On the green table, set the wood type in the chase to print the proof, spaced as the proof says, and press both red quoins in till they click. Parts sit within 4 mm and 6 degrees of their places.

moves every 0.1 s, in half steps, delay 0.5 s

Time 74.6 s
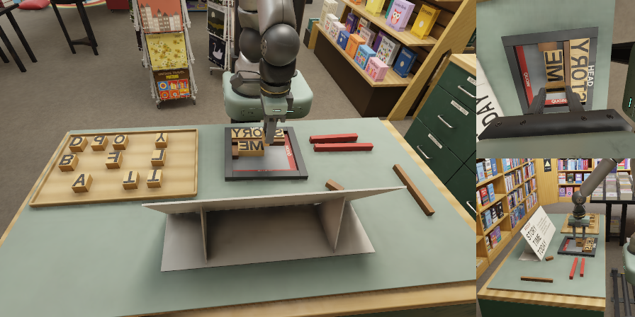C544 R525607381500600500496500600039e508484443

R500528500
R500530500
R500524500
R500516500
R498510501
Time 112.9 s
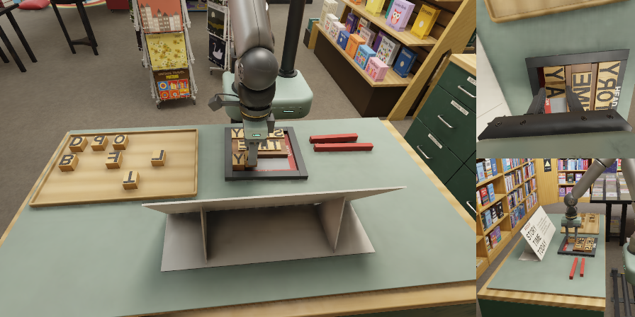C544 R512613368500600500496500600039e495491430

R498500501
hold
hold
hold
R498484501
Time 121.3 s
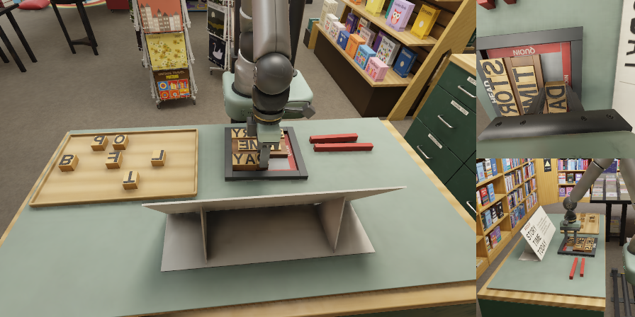C544 R519615368500600500504500400041e512489428

R498484501
R492468501500500500509
R458460508
R421462513
R394476519
R381490520500498500500
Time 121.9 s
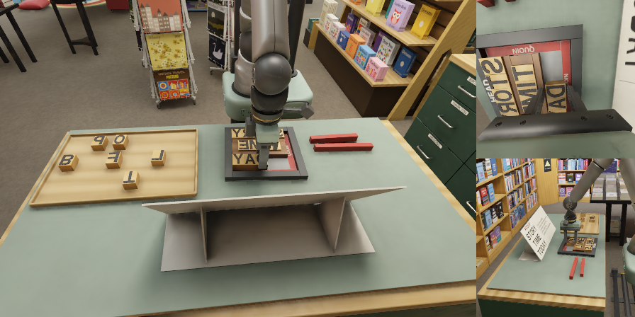C544 R518613368500600500504500400045e512488430

R378500521
R378500521
R378500521
R376500522
R376500522e449512496
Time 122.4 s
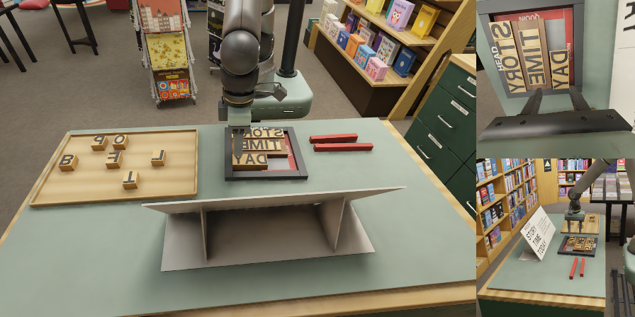C544 R496605372500600500504500400054e508486438

R378500521
R375500520
R379500521
R384502521
R396502519500498500500
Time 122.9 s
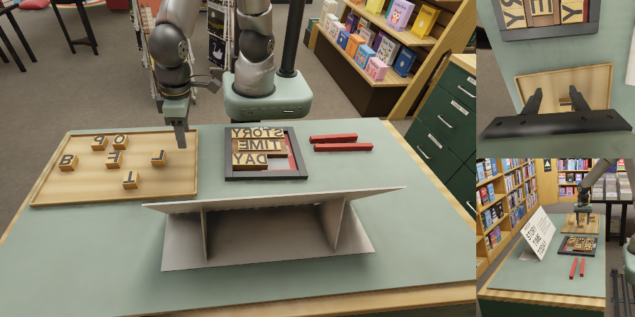C544 R462605378500600500504500400054e497488437

R421510513
R452518508
R477514502
R492506501
hold
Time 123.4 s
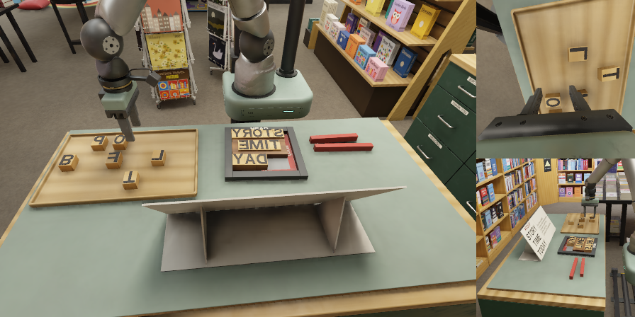C544 R429606384501600500505500400054e482494435

hold
hold
R502512499500498500500
R502524499
R502526499500498500500
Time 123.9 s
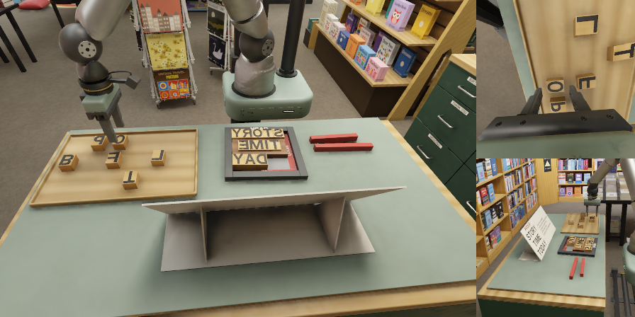C544 R422608385500600500505500400054e477497433

R501520502
R501514502
R500508500
R500504500
hold
R500500500500500500476
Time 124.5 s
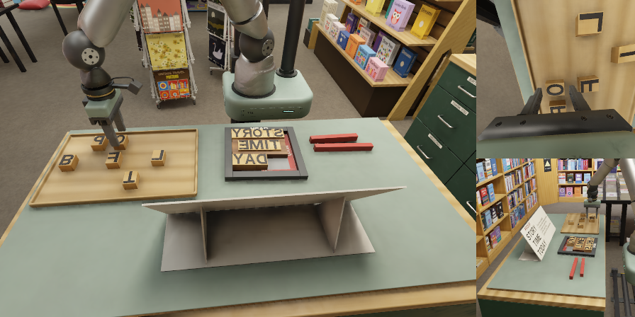C544 R422613385500600500507500400054e475498432

hold
hold
hold
hold
hold
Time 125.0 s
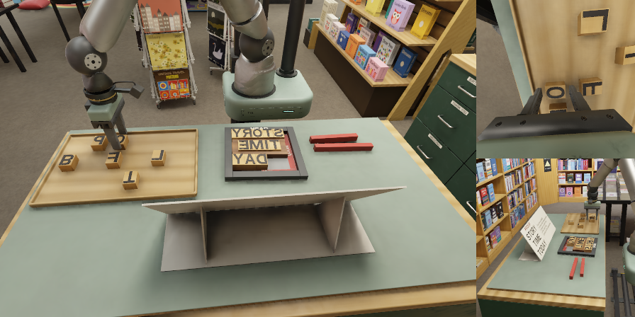C544 R422615385500600500507500400054e475499431

R500482500
R508464499
R540452493
R580452486
R613468482e565466524
R630490480e561472519
R635500478500502500500e559476514
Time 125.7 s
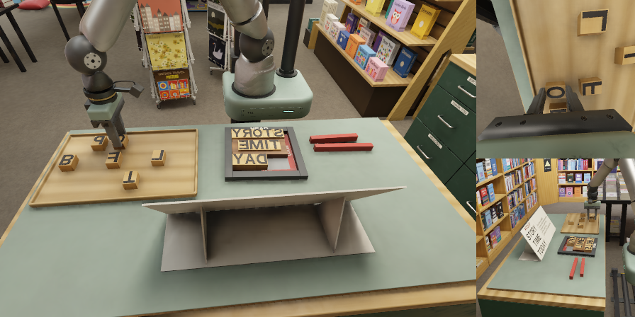C544 R422612385500600500507500400039e477497433

R637500477
R635500478
R635500478
R635500478501502497500
R636500480
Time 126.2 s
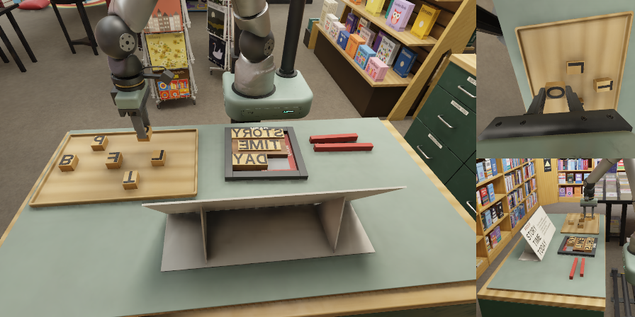C544 R450604380500600500507500400039e494488438

R636500480500502500500
R635498478
R627500479
R613504482
R585512487
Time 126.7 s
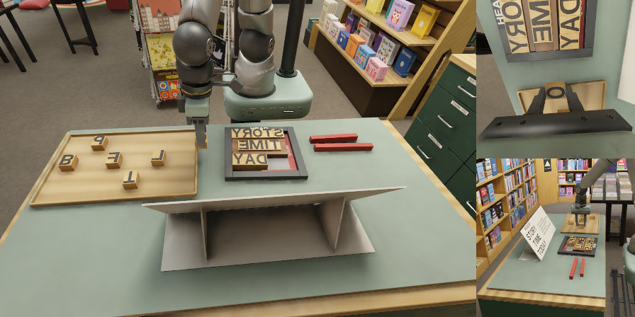C544 R488604374500600500505500400039e507485440

R557518491
R526516494
R507508497
hold
hold
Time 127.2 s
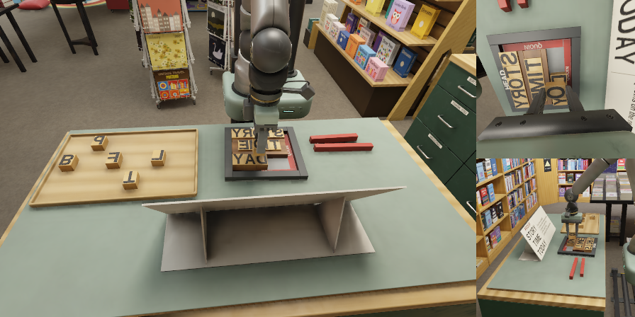C544 R522604369499600500504500400039e515486436

R498514501
R498528501e490508480
R500530500
R500524500
R500518500
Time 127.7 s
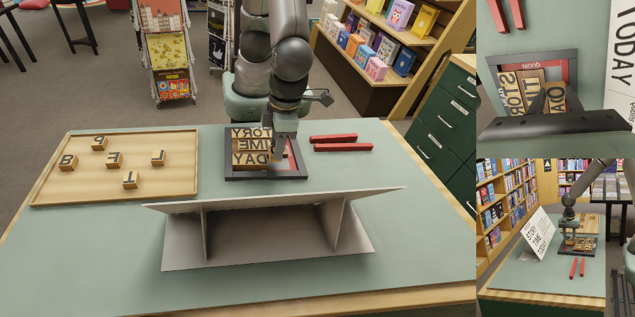C544 R527607368500600500504500400039e516487433

R500510500
R498504501
R494502500500502500510
R496502500500502500506
hold
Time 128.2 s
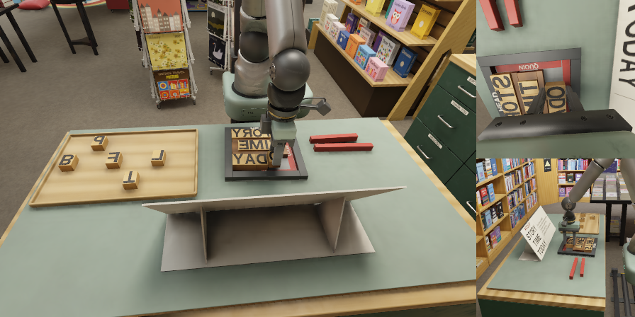C544 R527614368500600500504500400039e515489428

R500500500
hold
hold
hold
hold
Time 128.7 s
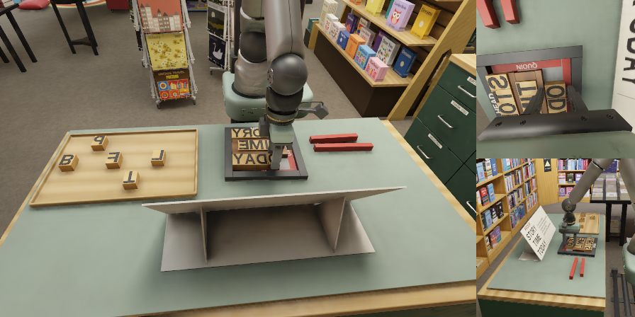C544 R527615368500600500503500400045e514489428

hold
R497482499
R489466498500498500509
R456460491
R418462482500498500500
R388476477500496500500
R375492475500496500500
R372500474500496500500
R370500473500494500500
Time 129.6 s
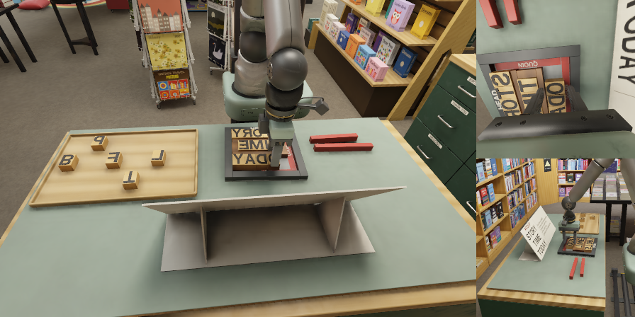C544 R524610368500600500504500400054e513487432

R370500473500494500500e441522475
R370502473500496500500
R370500475500496500500
R372500474501496502500
R381500475499496503500
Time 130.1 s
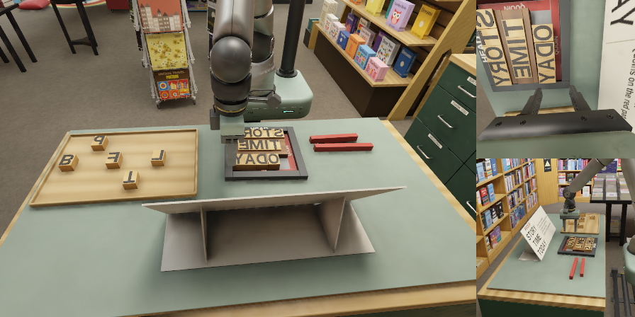C544 R492605361500600500508500400054e502490429

R391502478498496501500
R418510482500496500500
R446518489
R474514495
R493508498
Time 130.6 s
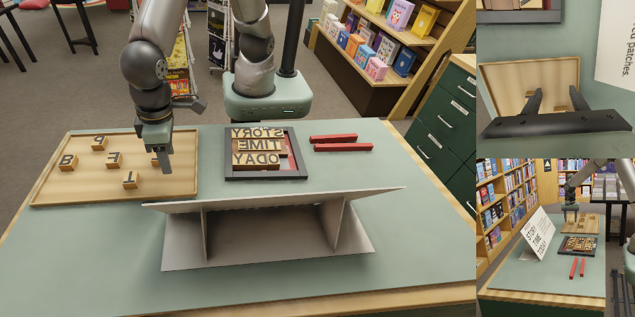C544 R456605354500600501513500401054e486498422

hold
hold
hold
R503510501e494502502
R504522500e491506499
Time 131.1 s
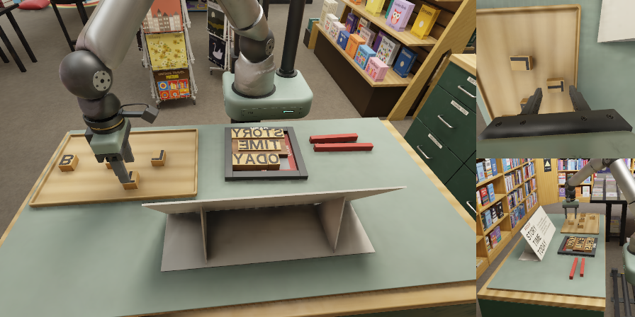C544 R439608350501600500515500401054e479504418

R503526501
R504522499
R502514499
R500508500
hold
